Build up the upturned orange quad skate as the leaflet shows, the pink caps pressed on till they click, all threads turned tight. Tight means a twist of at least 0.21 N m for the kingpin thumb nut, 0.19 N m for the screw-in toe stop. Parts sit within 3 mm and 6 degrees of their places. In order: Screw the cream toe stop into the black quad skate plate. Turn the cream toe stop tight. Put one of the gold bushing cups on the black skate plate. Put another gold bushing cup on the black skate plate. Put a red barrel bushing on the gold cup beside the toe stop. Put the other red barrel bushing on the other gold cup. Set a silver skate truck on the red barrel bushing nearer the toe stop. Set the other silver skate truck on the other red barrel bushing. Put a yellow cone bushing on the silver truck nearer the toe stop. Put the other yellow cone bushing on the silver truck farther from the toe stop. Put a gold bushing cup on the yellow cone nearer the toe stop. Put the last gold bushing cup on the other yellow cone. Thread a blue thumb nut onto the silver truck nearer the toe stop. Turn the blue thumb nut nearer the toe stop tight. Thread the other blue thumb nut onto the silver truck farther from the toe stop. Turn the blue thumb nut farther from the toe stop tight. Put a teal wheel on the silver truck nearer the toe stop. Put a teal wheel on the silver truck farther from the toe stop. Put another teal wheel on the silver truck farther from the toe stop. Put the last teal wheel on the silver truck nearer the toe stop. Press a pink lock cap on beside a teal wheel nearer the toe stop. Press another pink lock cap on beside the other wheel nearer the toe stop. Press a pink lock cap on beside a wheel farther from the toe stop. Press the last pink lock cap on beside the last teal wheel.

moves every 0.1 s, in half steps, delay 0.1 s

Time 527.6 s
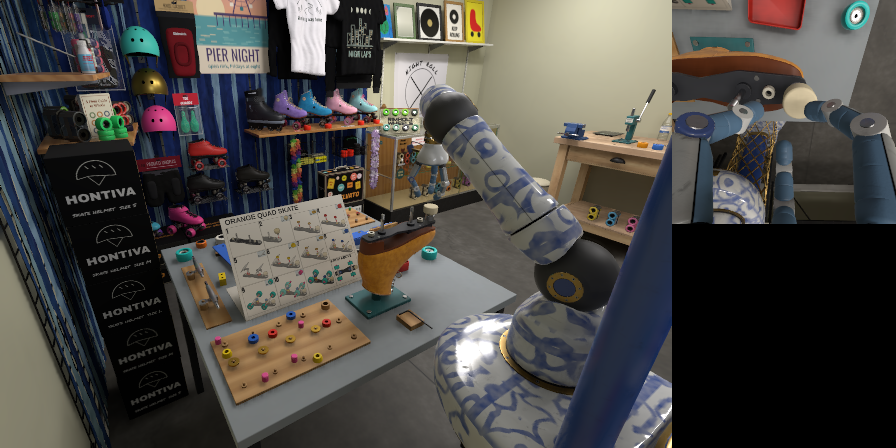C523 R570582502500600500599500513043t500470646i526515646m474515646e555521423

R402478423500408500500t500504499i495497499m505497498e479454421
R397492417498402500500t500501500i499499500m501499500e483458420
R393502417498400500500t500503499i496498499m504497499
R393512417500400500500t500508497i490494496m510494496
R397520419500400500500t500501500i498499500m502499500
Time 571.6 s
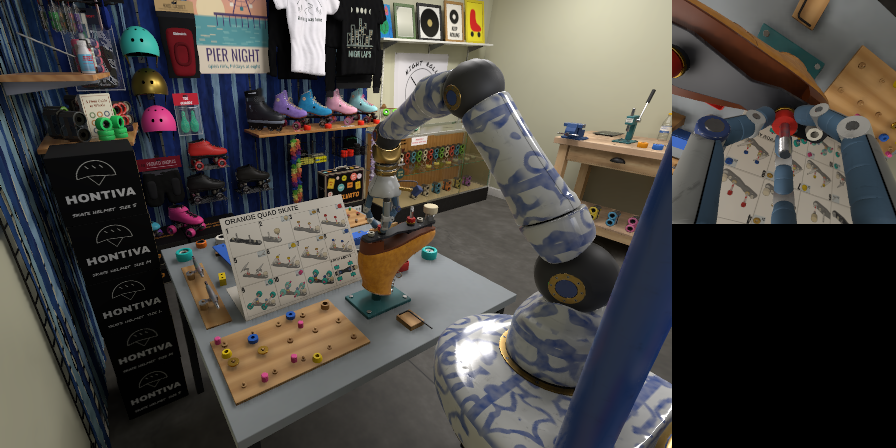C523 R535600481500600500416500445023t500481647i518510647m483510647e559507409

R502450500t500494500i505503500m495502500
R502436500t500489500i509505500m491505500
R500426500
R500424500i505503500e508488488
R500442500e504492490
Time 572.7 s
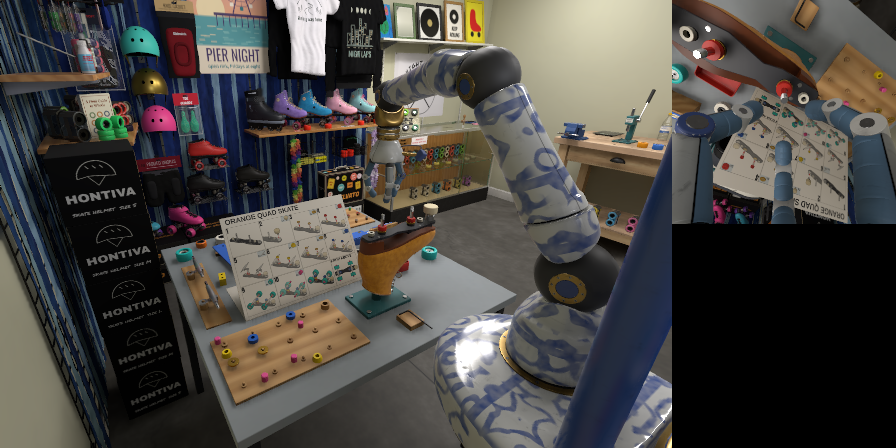C523 R536577481500600500416500445046t500469647i527516647m473515647e562503405

B499497502
B498494504
B498490507
R500498500 B497487509
B496483511
B495480513
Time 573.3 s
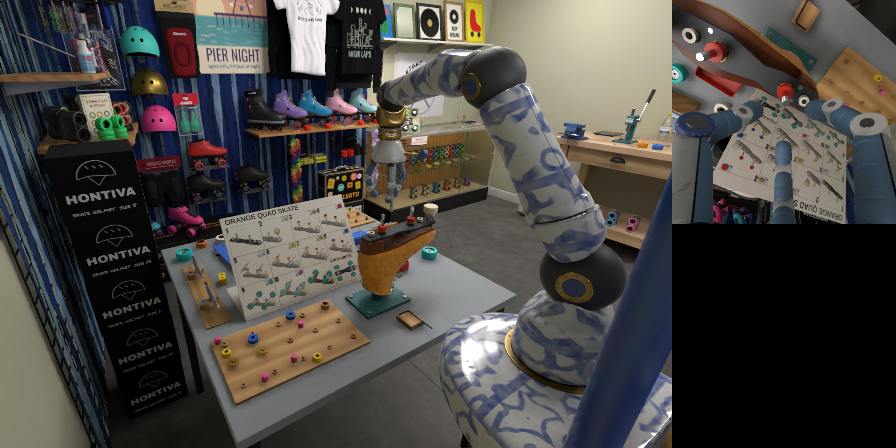C523 R537577481500600500417500444046t500469647i527516647m473515647e565503405

B495477515
B494474517
B493471519
B492469521
B492466523
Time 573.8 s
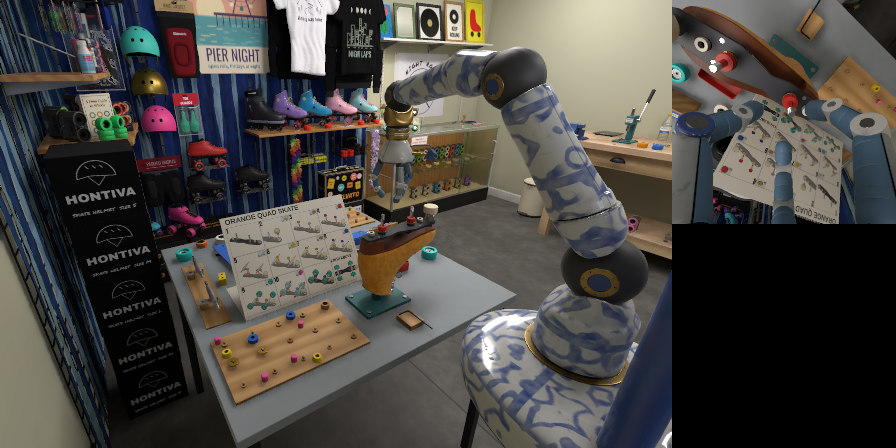C523 R542577481500600500421500439046t500469647i527516647m473515647e575503407

B492463524
B491460526
B490458528
B490456529
B490454530
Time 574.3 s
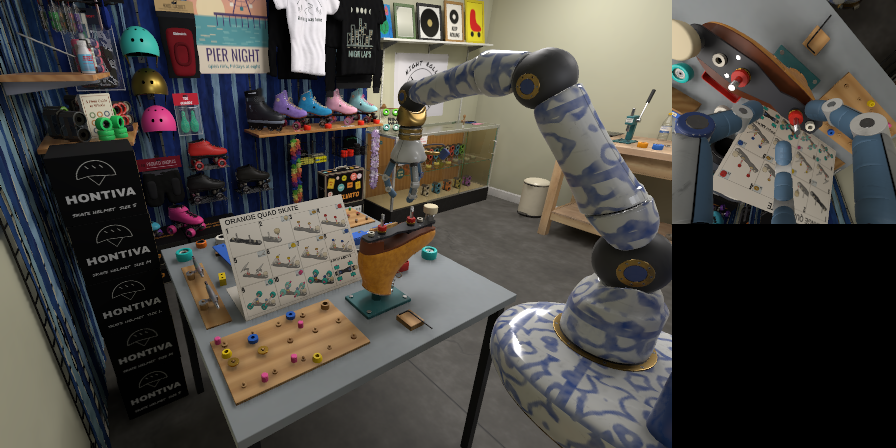C523 R551577482500600500427500432046t500469647i527516647m473515647e590503412

B489452531
B489450533
B489449534
B488447535
B488446535
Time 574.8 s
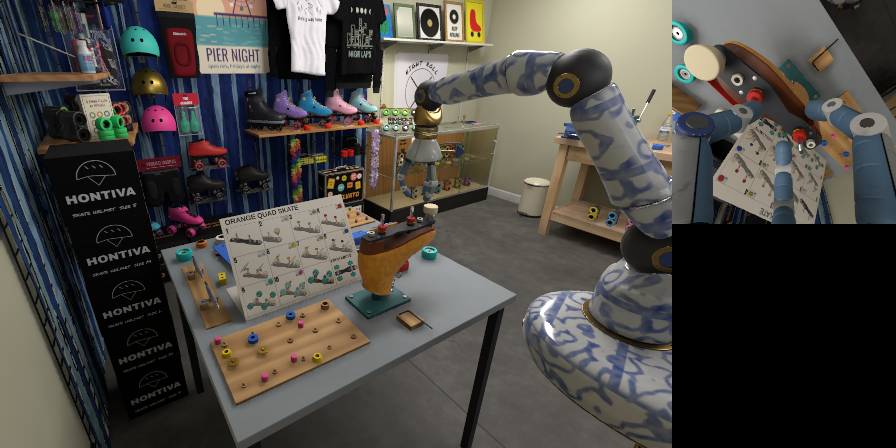C523 R561577484500600500436500423046t500469647i527516647m473515647e609503420

B488445536
B488445537
B488444537
B488443537
B488444537
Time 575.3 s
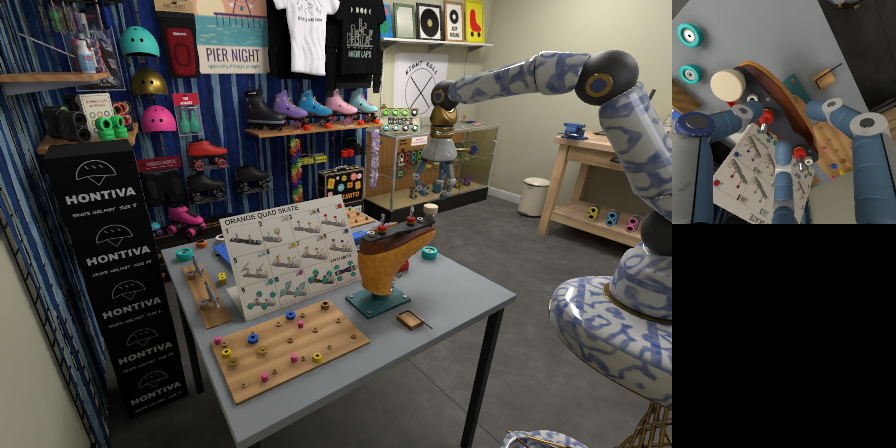C523 R573577488500600500447500415046t500469647i527516647m473515647e629503431

B487444537
R500500500 B487444537
B488445537
B489445536
B488446535
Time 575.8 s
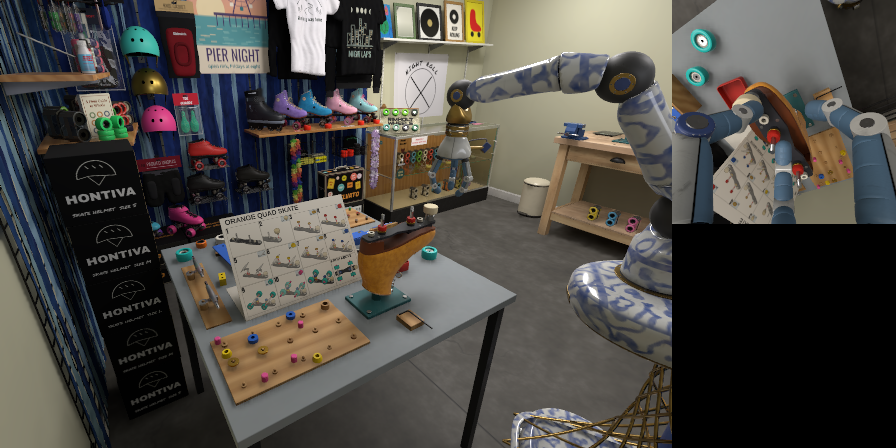C523 R584577494500600500459500409046t500469647i527516647m473515647e648503445

B488447535
B489448534
B489450533
B489452532
B489454531
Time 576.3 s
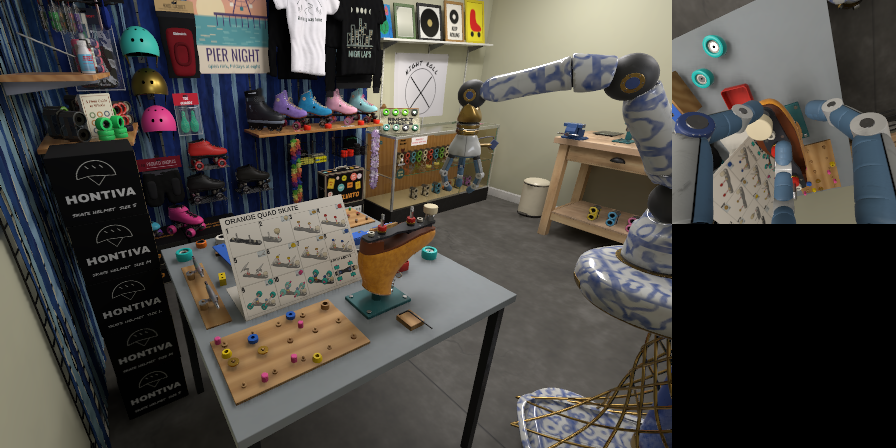C523 R593577501500600500472500404046t500469647i527516647m473515647e663503461

B490456529
B491458527
B491460526
B491463525
B492465523
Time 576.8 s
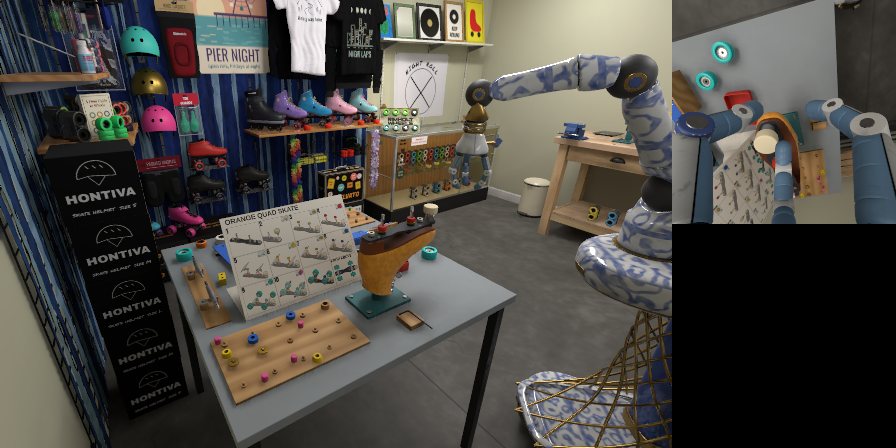C523 R600577508500600500482500402046t500469647i527516647m473515647e674503475

B493468521
B493471519
B494474517
B495477515
B495481513
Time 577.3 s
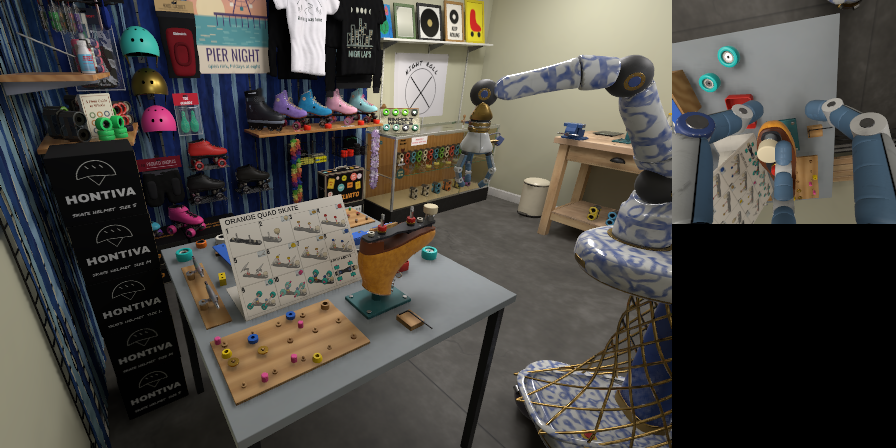C523 R605577513500600500490500400046t500469647i527516647m473515647e681503486

B496484511
B497487509
B498490506
B498493504
hold
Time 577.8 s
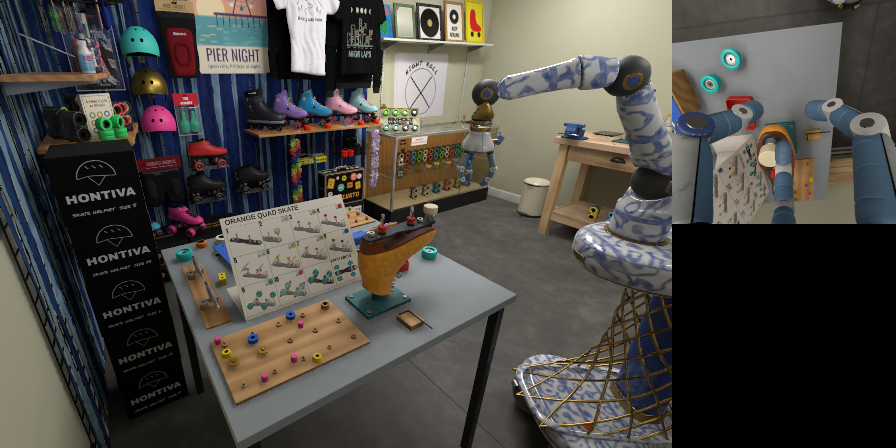C523 R607577516500600500494500400046t500469647i527516647m473515647e684503492

hold
B500498501
B500495503
B500492505
B500489506
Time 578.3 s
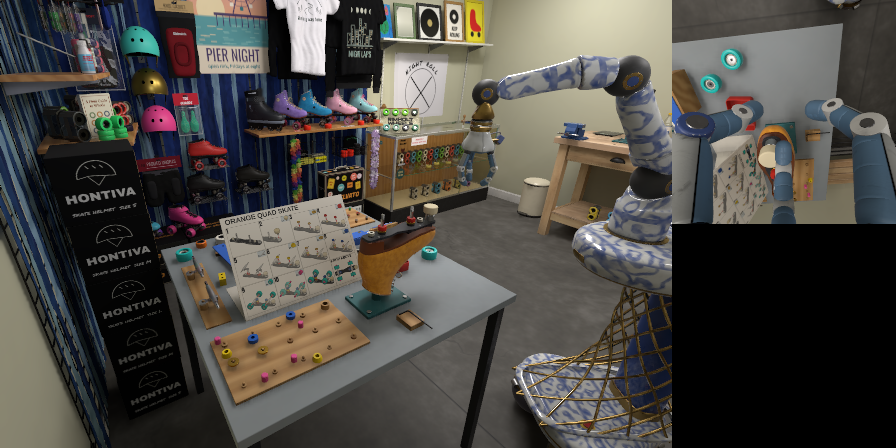C523 R607577516500600500495500400046t500469647i527516647m473515647e684503493

B500487507
B500485508
B500482509
B500480510
B500478512
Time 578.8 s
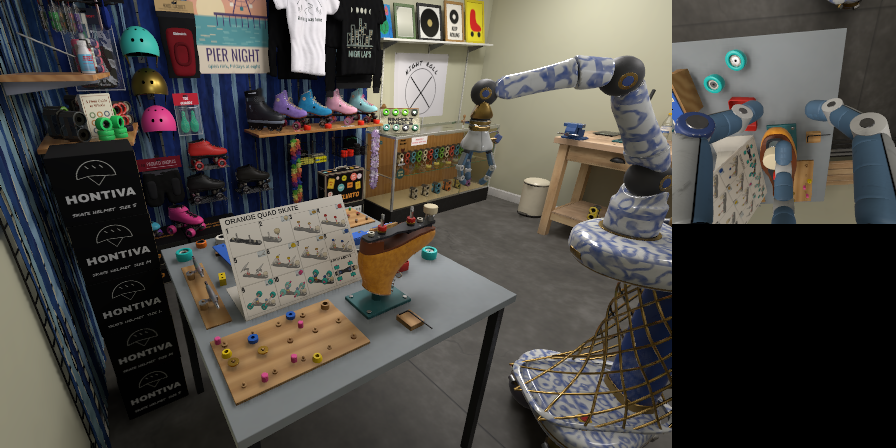C523 R607577520500600500497500400046t500469647i527516647m473515647e685503499

B500476513
B500473514
B500471515
B500469517
B500466518
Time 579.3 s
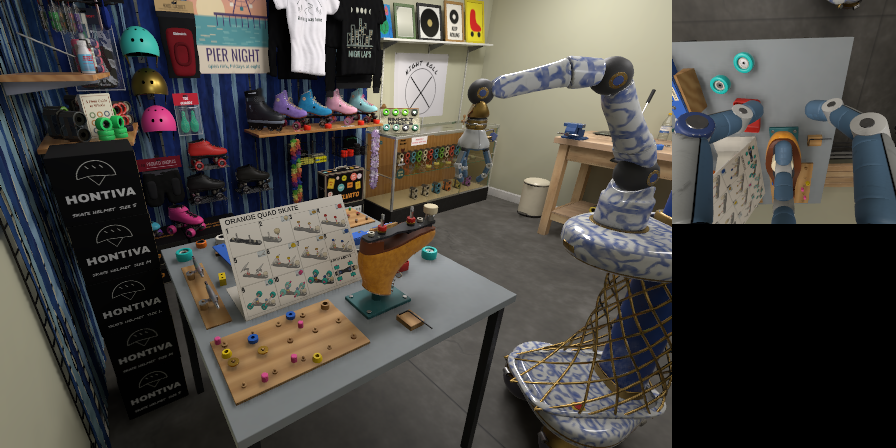C523 R607577527500600500502500400046t500469647i527516647m473515647e686503510

B500464519
B500462520
B500460521
B500458522
B500456524
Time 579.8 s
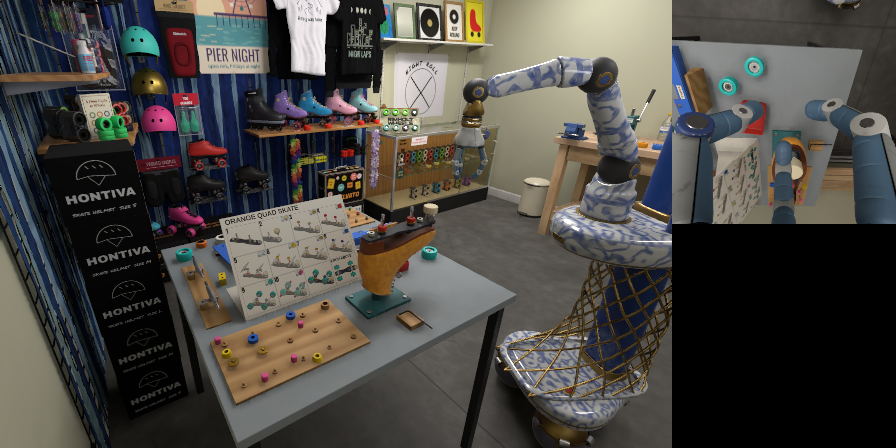C523 R607577536500600500510500400046t500469647i527516647m473515647e686503525

B501455524
B501453525
B501451526
B500449527
B500448527
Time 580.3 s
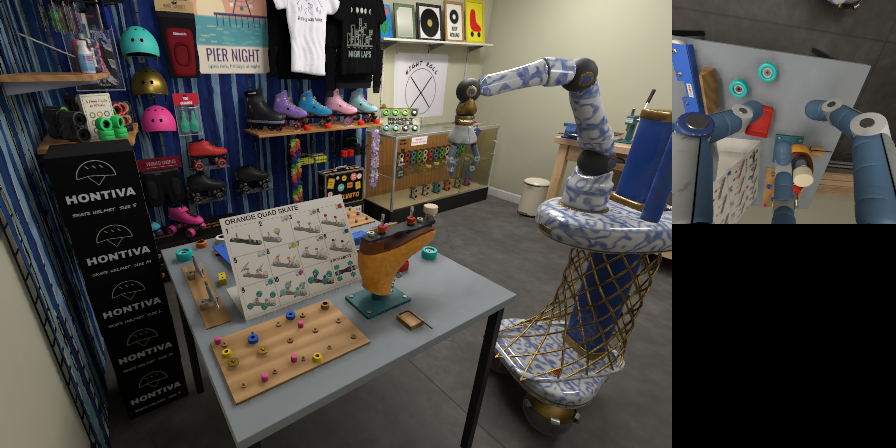C523 R605577548500600500519500402046t500469647i527516647m473515647e685503544

B501447528
B501445530
B501444530
B501442531
B501441531
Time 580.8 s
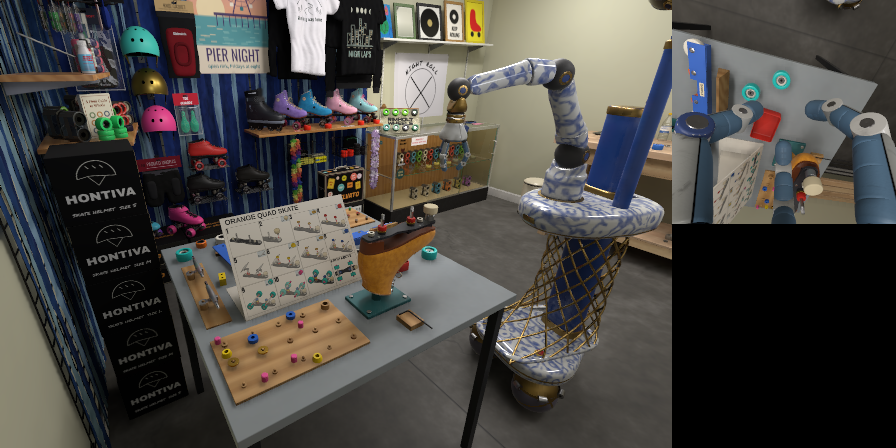C523 R601577561500600500530500405046t500469647i527516647m473515647e681503567

B501441532
B501439532
B501439532
B501437533
B501437534
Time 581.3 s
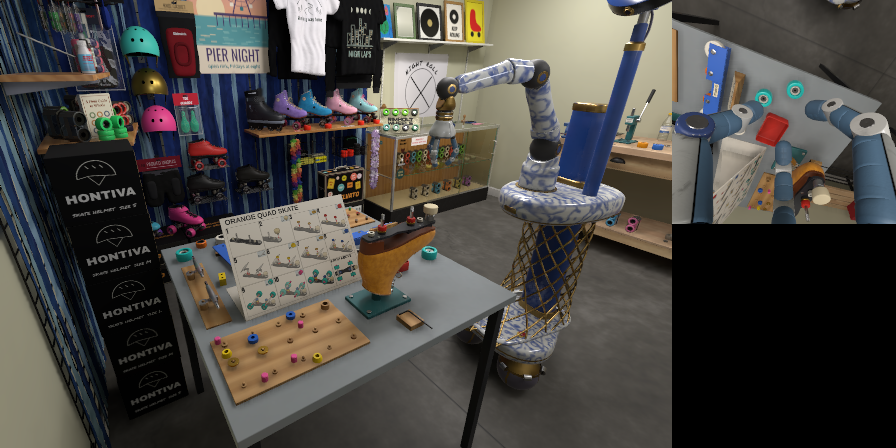C523 R596577576500600500541500409046t500469647i527516647m473515647e674503591

B501437534
B501436534
B501435534
B501435534
B501435535
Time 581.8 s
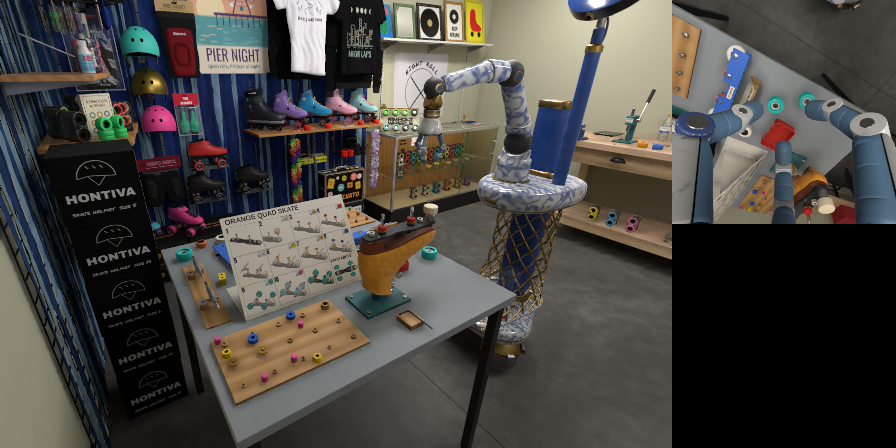C523 R588577591500600500553500415046t500469647i527516647m473515647e664503616

B501435535
B501434535
B501435534
B502435534
B502435535
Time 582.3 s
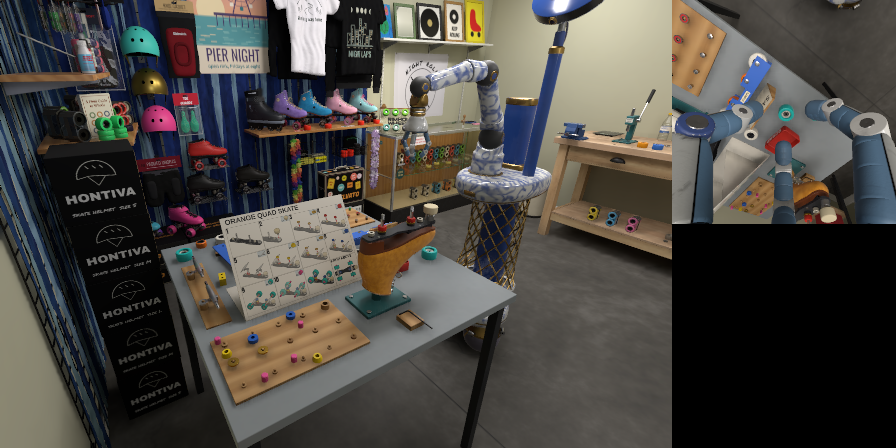C523 R578577605500600500563500423046t500469647i527516647m473515647e650503640

B501435535
B501436534
B501437533
B501437534
B501438533
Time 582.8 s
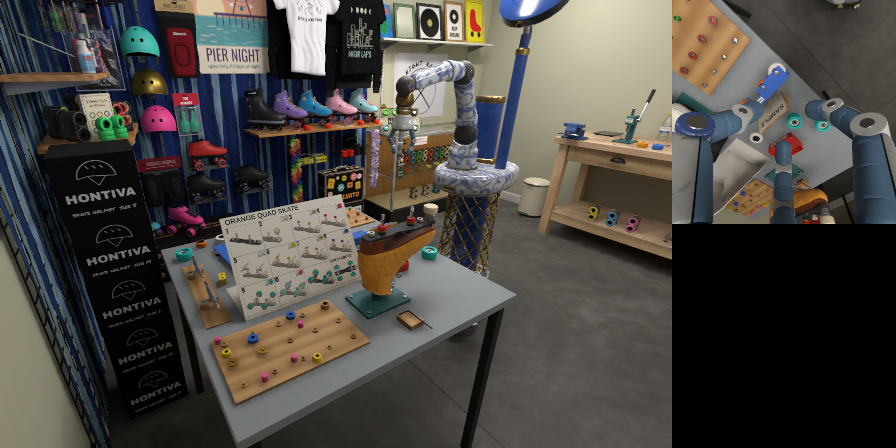C523 R566577617500600500573500431046t500469647i527516647m473515647e633503661

B501439532
B501439532
B501440532
B501442531
B501443530
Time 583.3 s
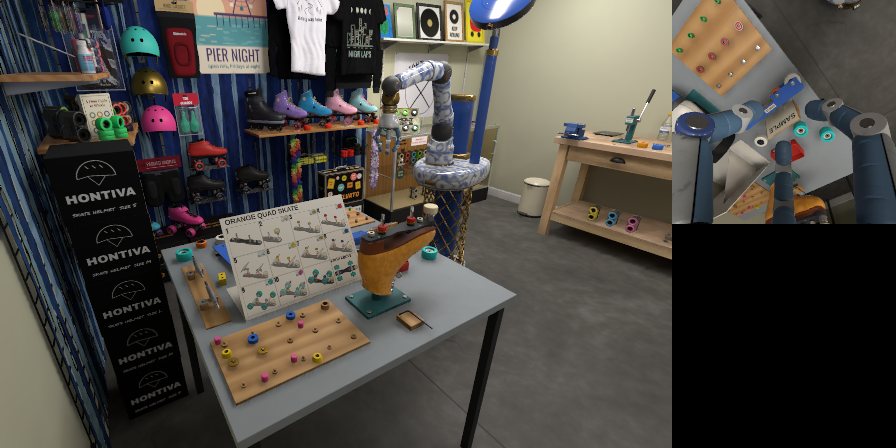C523 R554577627500600500581500441046t500469647i527516647m473515647e615503679

B501444530
B501445529
B500447528
B500448528
B501450527
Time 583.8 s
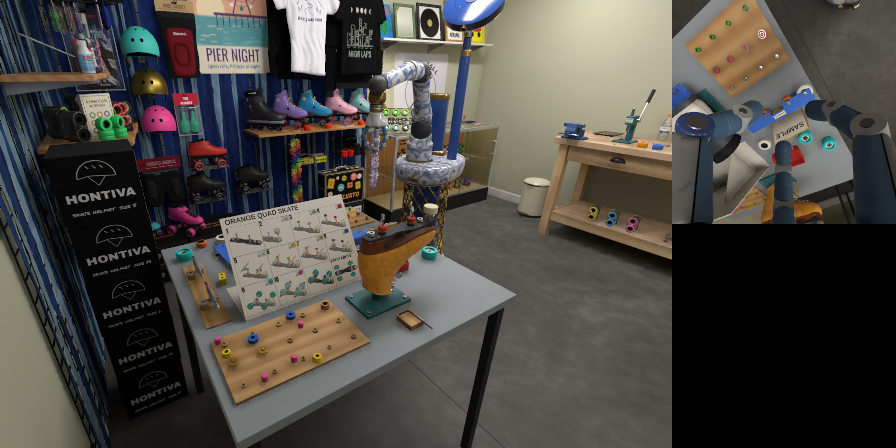C523 R541577635500600500587500450046t500469647i527516647m473515647e597503693

B501452526
B500453525
B500455524
B500457522
B500459522
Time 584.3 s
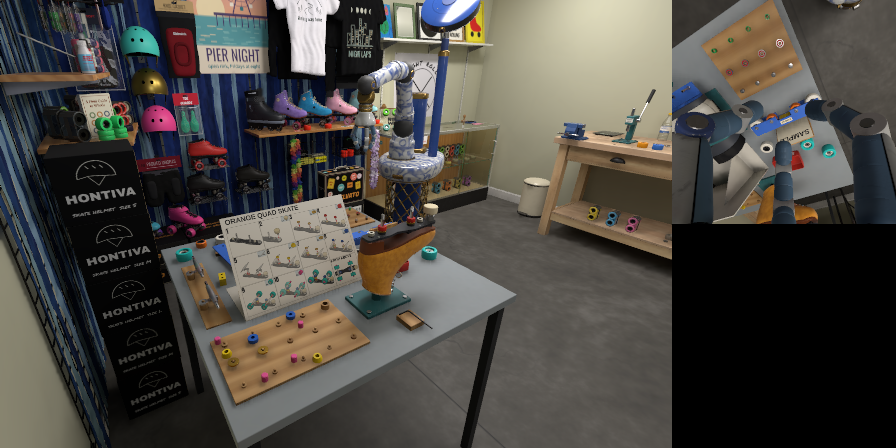C523 R530577641500600500591500459046t500469647i527516647m473515647e580503704

B500461521
B501463520
B500464519
B500467517
B500469516
